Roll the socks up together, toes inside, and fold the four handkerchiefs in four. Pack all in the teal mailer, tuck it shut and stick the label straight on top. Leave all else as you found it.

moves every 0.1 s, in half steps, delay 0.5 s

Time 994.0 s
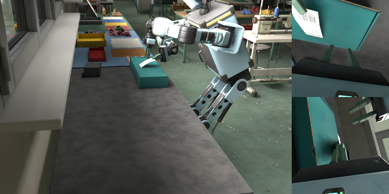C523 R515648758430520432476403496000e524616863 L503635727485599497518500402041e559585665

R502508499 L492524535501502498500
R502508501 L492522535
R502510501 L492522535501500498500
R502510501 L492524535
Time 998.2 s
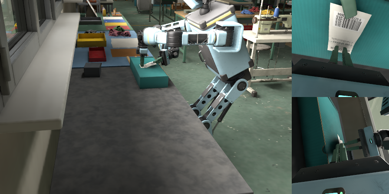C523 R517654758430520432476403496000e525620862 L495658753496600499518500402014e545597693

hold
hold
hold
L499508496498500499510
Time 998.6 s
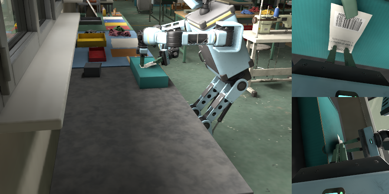C523 R517654758430520432476403496000e525620862 L495658754496600500518500402025e545597694

hold
L499510496
hold
L499508496500500500509
hold
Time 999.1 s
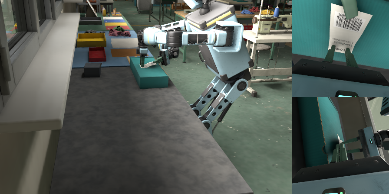C523 R517654758430520432476403496000e525620862 L496658754496600500518501402033e545597693

hold
hold
hold
hold
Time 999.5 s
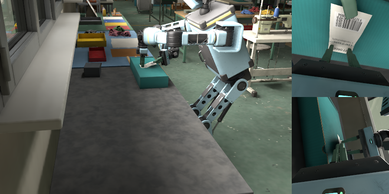C523 R517654758430520432476403496000e525620862 L496658754496600499518500402049e545597693

R500500500500500500510
R500500500500500500507
R500498500500500500507
hold
R498498499500500500508
R498498499
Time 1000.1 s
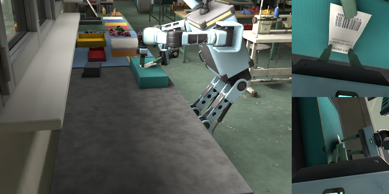C523 R517654758430520432476403496000e525620862 L496658754496600500518500402052e545597693

R499498502
R507498506
R511496512
R514496515
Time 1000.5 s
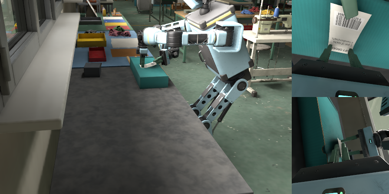C523 R517654758430520432476403496013e525620862 L496658754496600500518500402052e545597693

R514496517
R514496515
R516496517500498500505e502496513
R516496525498492501500e509488534
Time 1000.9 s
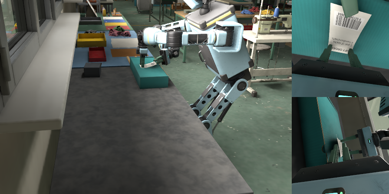C523 R518653760430520432476403496013e526620863 L496658754496600500518500402052e545597693

R515494534495486503508e518482559
R516494538495482503500
R517496540495480503504
R517496540495480503500
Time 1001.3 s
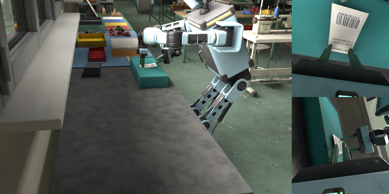C523 R522652763430520431476403496013e526620866 L496658754496600500518500402052e545597693

R515494540496480501505
R512492545496478499500e563480583
R506490552496478499505e578482589
R505490556496478501500
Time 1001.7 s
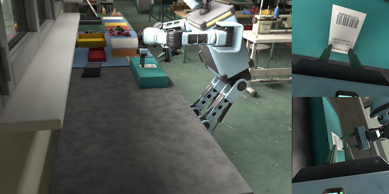C523 R525650770437517424478402497025e530617876 L496658754496600500518500402052e545597693

R505490554496478501505
R503490547498482499500
R503494540499486498500
R502494536498486499500
